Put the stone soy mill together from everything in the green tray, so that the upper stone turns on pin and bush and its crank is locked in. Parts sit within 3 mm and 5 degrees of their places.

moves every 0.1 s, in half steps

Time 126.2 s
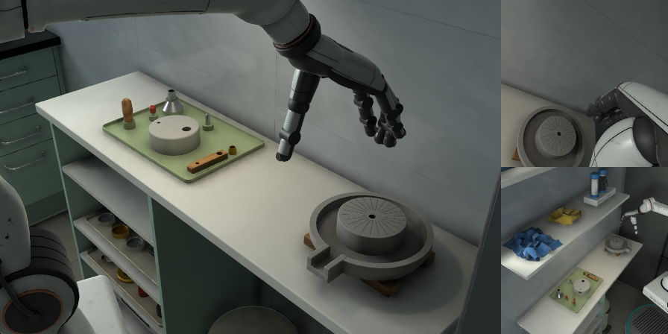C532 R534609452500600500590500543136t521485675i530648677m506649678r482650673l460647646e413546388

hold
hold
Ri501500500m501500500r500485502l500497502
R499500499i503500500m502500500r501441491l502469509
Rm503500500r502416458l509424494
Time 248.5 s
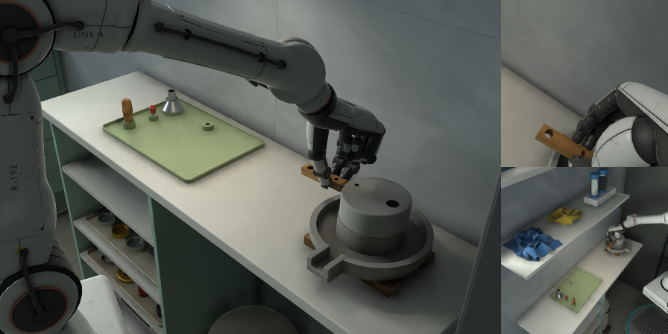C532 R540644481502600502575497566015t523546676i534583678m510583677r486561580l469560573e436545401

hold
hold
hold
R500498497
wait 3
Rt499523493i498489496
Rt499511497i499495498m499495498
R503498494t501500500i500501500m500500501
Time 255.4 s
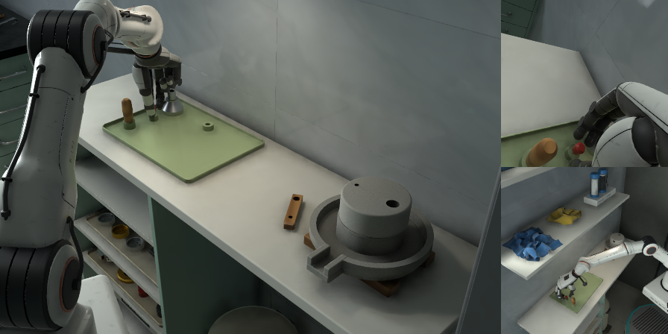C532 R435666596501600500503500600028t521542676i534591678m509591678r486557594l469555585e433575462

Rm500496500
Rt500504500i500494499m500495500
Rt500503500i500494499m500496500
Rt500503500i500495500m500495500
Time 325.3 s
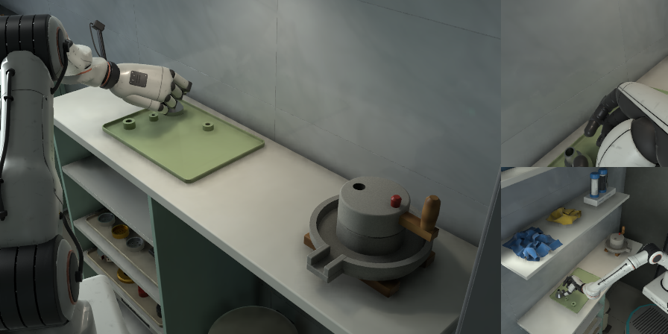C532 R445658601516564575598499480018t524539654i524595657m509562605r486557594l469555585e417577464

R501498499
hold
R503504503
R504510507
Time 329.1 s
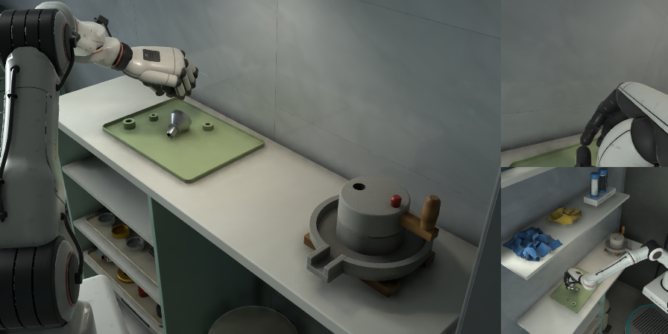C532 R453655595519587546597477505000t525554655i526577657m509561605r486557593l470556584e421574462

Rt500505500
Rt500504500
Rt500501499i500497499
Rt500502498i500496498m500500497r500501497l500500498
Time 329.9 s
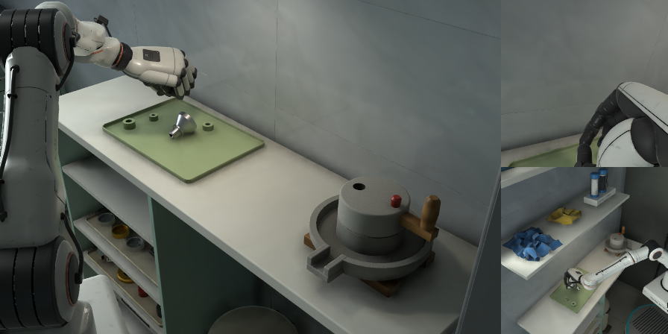C532 R453655594518587546597477505000t524557655i527574657m509562600r486557589l470556580e421574462

Rr500501497
Rt500502499i500498499
hold
R497502497497498500500
R495506494494496500500t500501499
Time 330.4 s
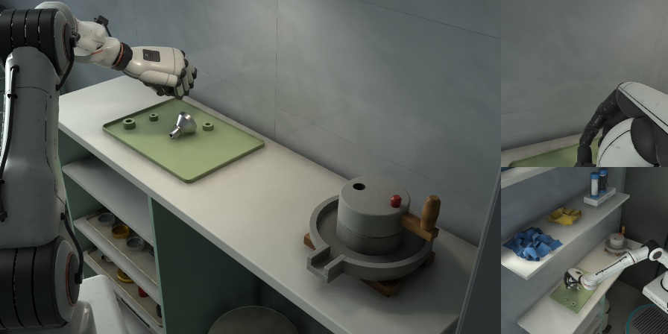C532 R452655594518587546597477506000t524556655i526574657m509562597r486558586l470557578e421574462

R493508493490494498500
R493508493484490498500i500499499
R493510493477486499500
R493514493472484499500
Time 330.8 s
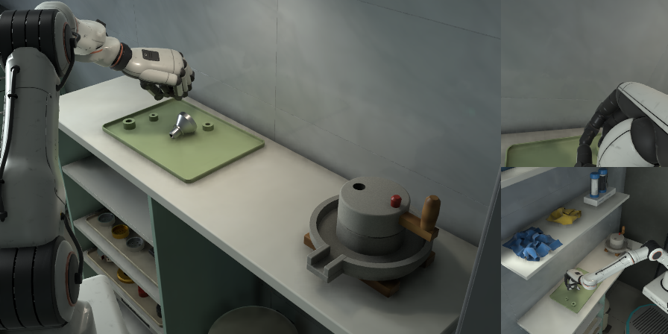C532 R451658593516592536596477516000t524556654i527574657m509562597r486558586l470557578e421575462

R493516493470482498500
R493514493470480498500
R493514493470480500500
R493516493469482499500
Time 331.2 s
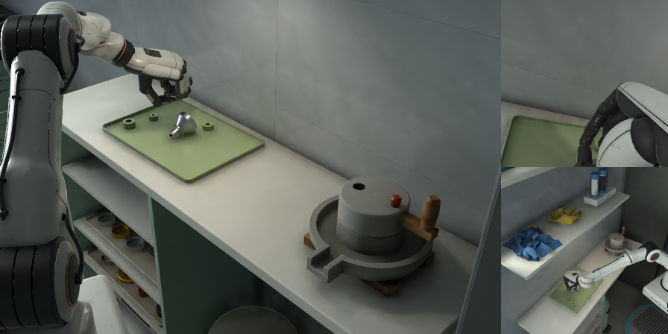C532 R449662591514598516592481534000t524556654i527574657m509562597r486558586l470557578e421578465

R493516493470482498500
R492516494470480498500
R493516493472480499500
R495518491472482499500
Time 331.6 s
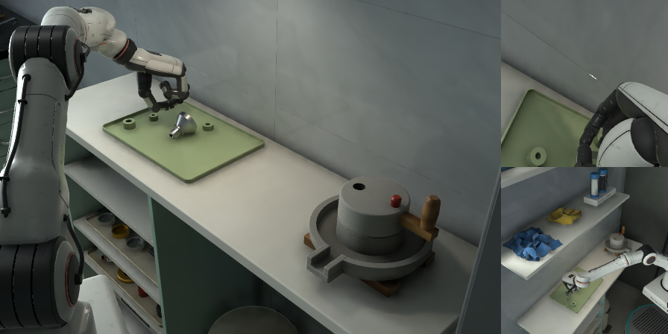C532 R447666588515599495586489550000t524556654i527574657m509562597r486558586l470557578e422584469

R497516491472484499500
R499516493476484498500
R502516490483488499500
R503516489489494500500
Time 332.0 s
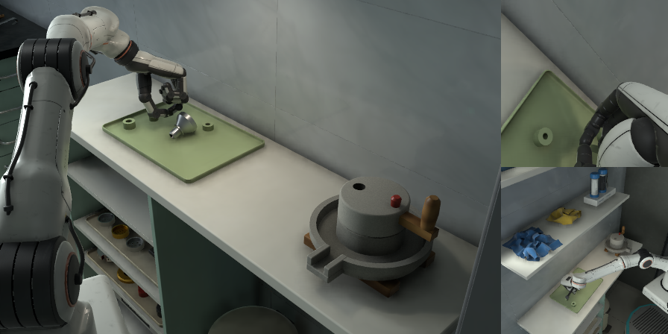C532 R447670586518596479579498561000t524556654i527574657m509562597r486558586l470557578e422590473

R509514489494498500500i500498499
R512514489
R513506491
R510500493
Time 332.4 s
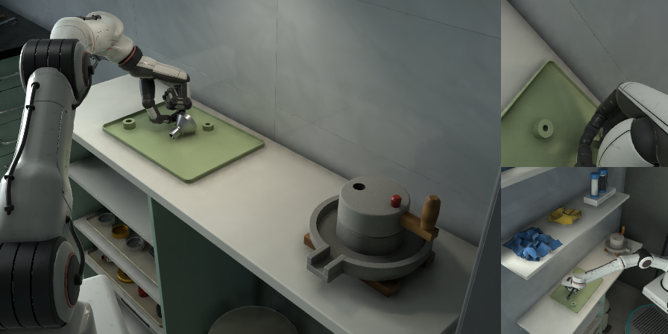C532 R450673584518596477579500562000t524556654i527574657m509562597r486558586l470557578e423590473

R509498495
R509498495
R510496493
R513496493500504500500
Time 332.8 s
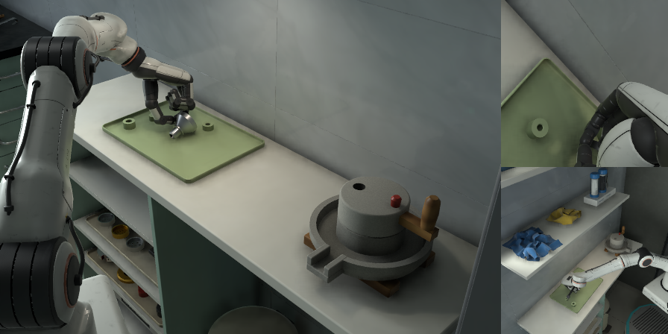C532 R452673583518596477579500562000t524556654i527574657m509562597r486558586l470557578e424589472

R516498491500508500500
R517500489500510500500
R520496489500510500500
R520496487500512500500
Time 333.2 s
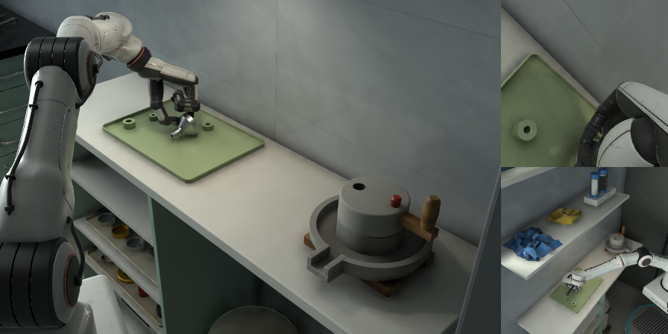C532 R455673582516596476583500556000t524556654i527574657m509562597r486558586l470557578e425589473

R519498485500512500500
R516500485500512500500
R518498484499512499500
R516498482499512499500
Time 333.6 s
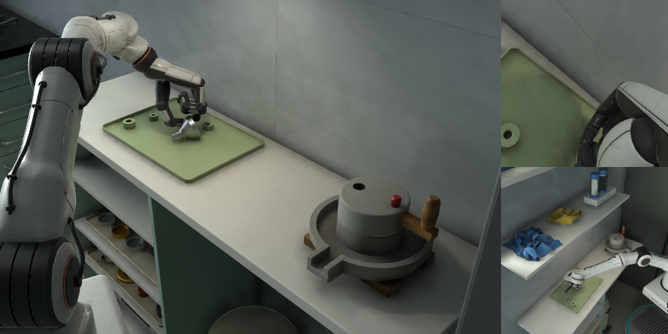C532 R459673579514596475588500548000t524556654i527574657m509562597r486558586l470557578e426590473

R516498482500514500500
R515498481500514500500
R516498479500512500500
R513498479499512499500
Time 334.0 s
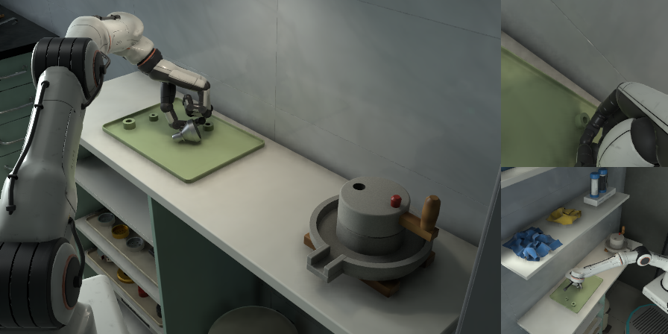C532 R463673575511596474592500539000t524556654i527574657m509562597r486558586l470557578e428589473

R512498481499514499500
R509498480500512500500
R509498480500510500500
R506496480500510500500
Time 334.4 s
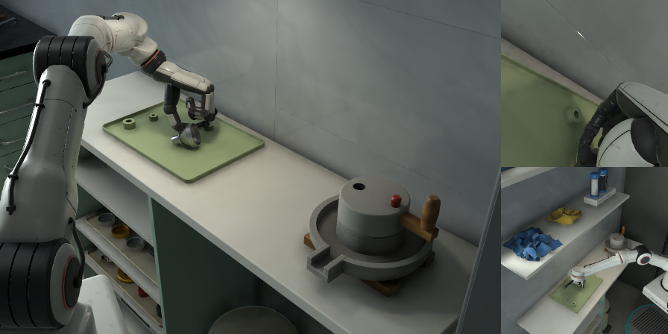C532 R465673571509596473595500531000t524556654i527574657m509562597r486558586l470557578e429588472

R506498483499510499500
R505498487499508499500
R503500489499506501500
R502498490499506501500
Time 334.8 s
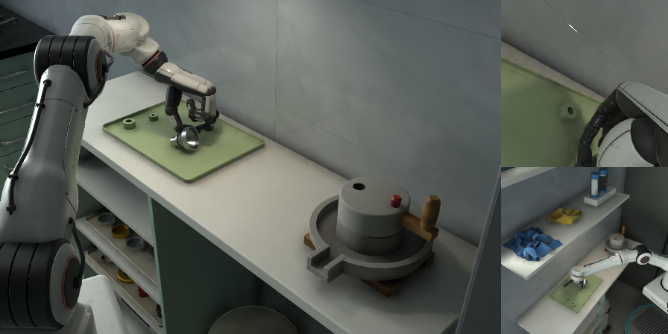C532 R466673569507596472597500525000t524556654i527574657m509562597r486558586l470557578e429588472

R500498492
hold
R500498497
Ri500499499
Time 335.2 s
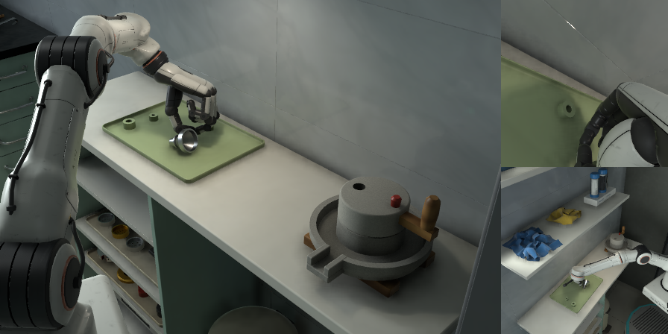C532 R466673568507596471597500523000t524556654i527574657m509562597r486558586l470557578e429589472

hold
hold
hold
hold
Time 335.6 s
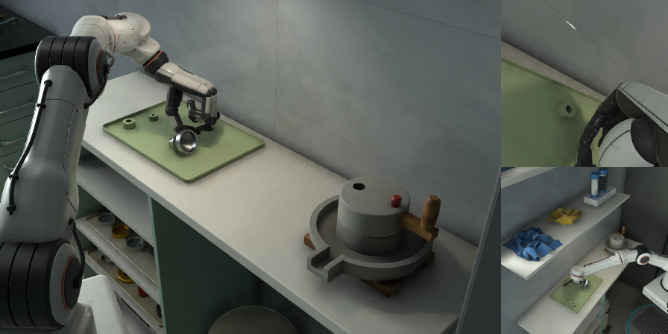C532 R466673568507596471597500523000t524556654i527574657m509562597r486558586l470557578e429589472

hold
R500488497
R500474497
R500458497
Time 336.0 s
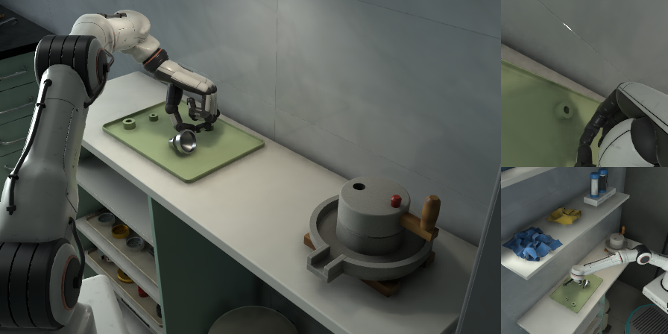C532 R466671568507596471597500523000t524556654i527574657m509562597r486558586l470557578e429588472

R499452496
R499456499
R499470499
R500486497
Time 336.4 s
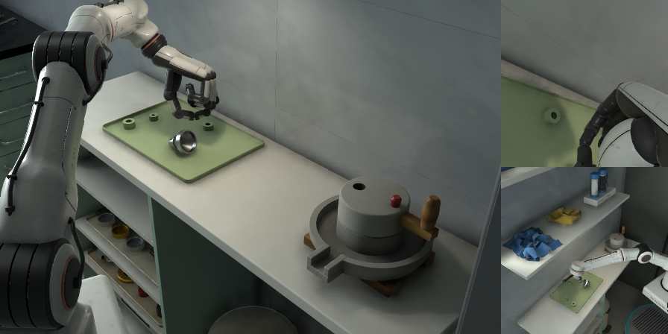C532 R466662568507596472597500523000t524556654i527574657m509562597r486558586l470557578e429586471

hold
hold
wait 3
Rt500497505i499507508m499500505
Rt499482516i497529520m499500528r499500501
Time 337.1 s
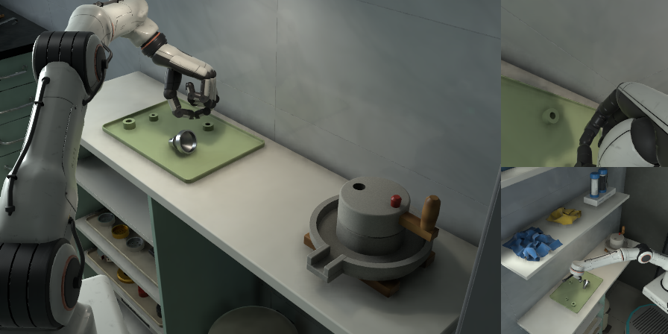C532 R466662568507596471597500523000t524556654i526574657m509562597r486558586l470557578e429586471

Rt497452523i499553522m497534567r500500503l500500502
Rt497438516i506554513m497567573r500501505l500499503
Rt499450504i506538501m498574547r500501505l501498504
Rt500473497i508523496m503548513r500500503l501498504
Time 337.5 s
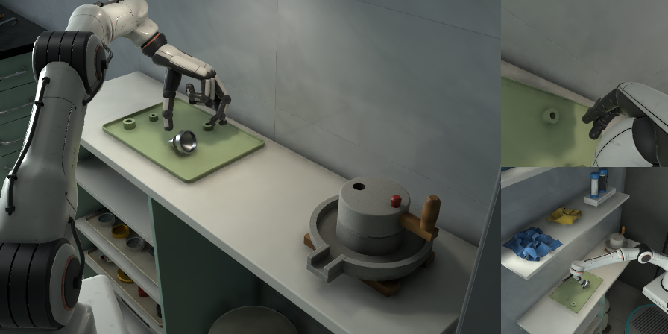C532 R466662568507596471597500523113t521494678i529638680m506621678r486558591l470556581e429586471

Ri504510497m503524500r500499502l500500503
Rt500496499m502515499r500499502
hold
hold
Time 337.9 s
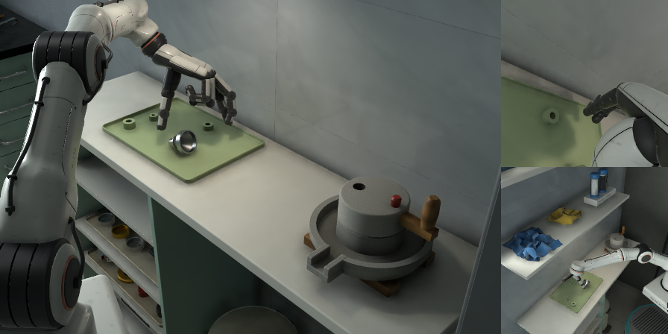C532 R466662568507596471597500523136t522484675i533648677m509648678r486557593l470556584e429586471

hold
R500488497
R500478497t500508501i500494501m500496500
R500470497501498504500t500513501i500489501m500491500
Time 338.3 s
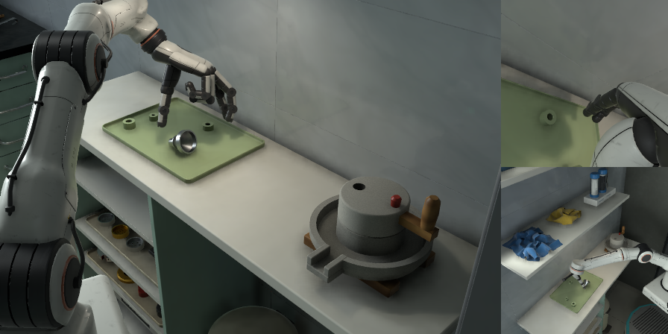C532 R466659568506596471597501523135t522489676i533644678m509646678r486557594l470556584e429586471

R502470496498494510500t500516501i501486500m500487500
R504472496498490516500t500513500i501489500m500487500
R506478495498486521500t500513500i500489500m500487500
R507482490501484527500t499514500i500487500m500488500
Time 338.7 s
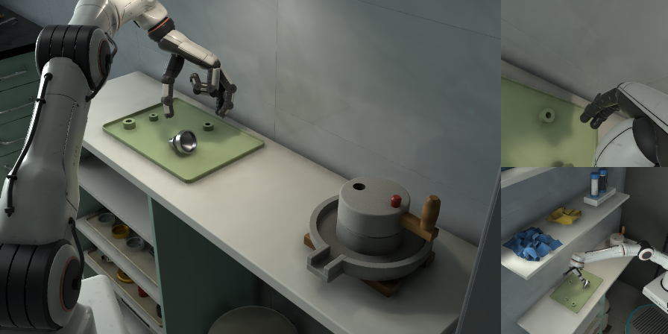C532 R466654567496595470594514531100t522507676i534628678m508629678r486557594l470556584e432583468

R509484486503482530500t500513500i500488500m500488500
R509482483507482531500t500505500i500489500m500488500
R509484480509482533500t500503500i500495500m500495500
R511488479512482530500t500502500i500497500m500495500
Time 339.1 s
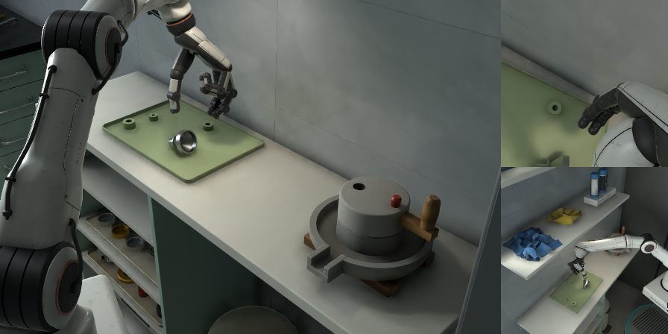C532 R467652564478593472583533545079t521516676i534616678m508618678r486557594l470556584e439575462

R512492478515482530500t500504500i500498500m500499500
R512496475519484529500t501515499i499492499m500493499r500500497l501500497
R512498475520486528500t500503500i500498500m500499500r499500500l501500500
R511500473522486526500t500497500i500502500r500500501l500500501
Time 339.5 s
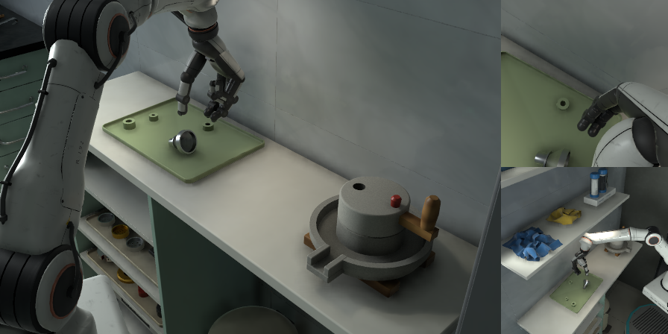C532 R469651560462590479568542560066t522524676i533611678m508613677r486557592l470556583e444567452

R509502475525488526500l500500502
R509504475526490525500
R511506473530492524500
R508508473532494522500
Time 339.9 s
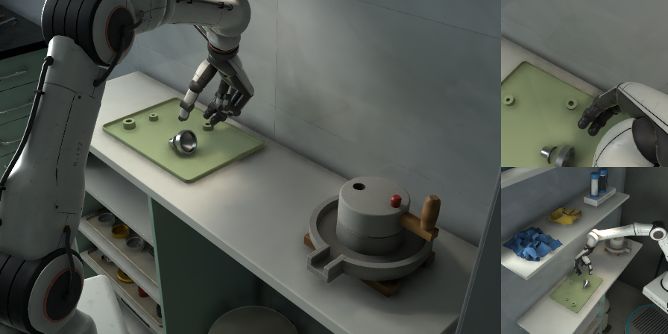C532 R470652556447585493554540574075t522518676i533615678m508615678r486557594l470556585e448560442

R508510473532496519500
R508512473533498518500
R507512472535500517500
R504512475535504514500
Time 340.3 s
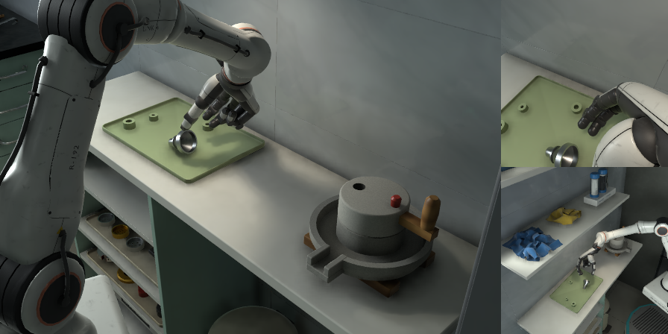C532 R471654552438578509548529583075t522518676i533615678m508615678r486557594l470556585e450556434

R502514476534506510500
R502516476534508507500
R499516479531510507500
R498514480525512504500
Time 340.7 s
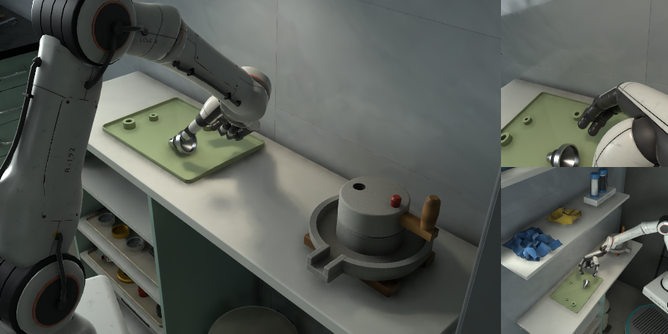C532 R471657549435569533552508585075t522518676i533615678m508615678r486557594l470556585e451554429

R495514486521512502500
R492516491516512502500
R490516495510510502500
R487516501
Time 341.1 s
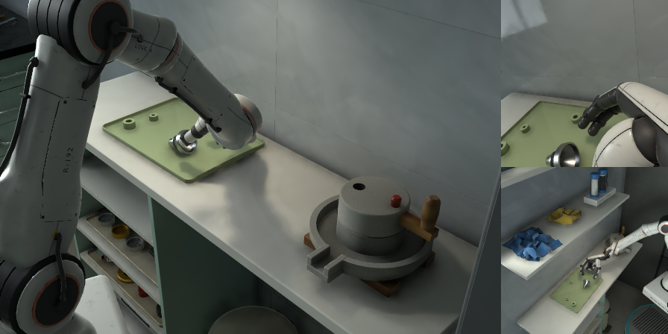C532 R470661549438565545558500581075t522518676i533615678m508615678r486557594l470556585e450554428

R486514505
hold
R496500498
hold
hold
